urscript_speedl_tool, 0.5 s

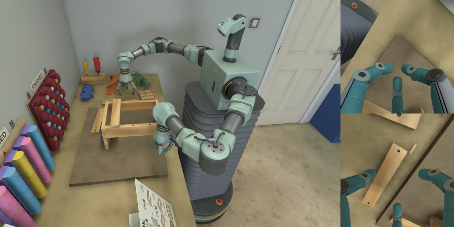R -265 782 1202, 0 100 0, 16 0 -99, 82, tips 0 -49 146, 42 24 146, -42 24 146. L 6 735 626, 0 100 0, -21 0 -98, 18, tips 0 17 147, 14 -9 147, -15 -8 147. Base. Camera 900, 4 63 78, 100 -6 0

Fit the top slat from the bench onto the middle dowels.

speedl(in_tool([0.000, -0.009, 0.056, 0.00, 0.00, 0.00]), a=5) # right
rq_move(109) # right
set_thumb([0.000, 0.000, 0.000]) # right
set_index([0.000, 0.000, 0.000]) # right
set_middle([0.000, 0.000, 0.000]) # right
speedl(in_tool([0.000, -0.001, 0.000, 0.00, 0.00, 0.00]), a=5) # left
rq_move(223) # left
set_thumb([0.000, 0.000, 0.000]) # left
set_index([0.000, 0.000, 0.000]) # left
set_middle([0.000, 0.000, 0.000]) # left
set_base([0.000, 0.000, 0.000])
